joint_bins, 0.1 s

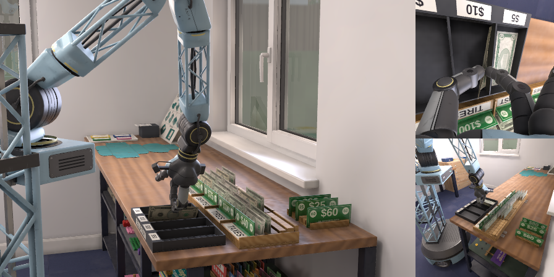R joints 60 46 34 133 -3 14 -86, 494 -121 65, 13 38 -91, 54 74 39, 0, tips 0 -12 175, 30 125 157, 0 10 177, -30 125 157. Torso joints 517. Base. Camera -819 -1223 539, 79 59 -15, 60 -80 0

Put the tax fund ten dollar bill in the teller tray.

130 129 129 128 128 128 127 0 128 128 128 128 128 128 128 128 128 128 128 128 128 128 128 128
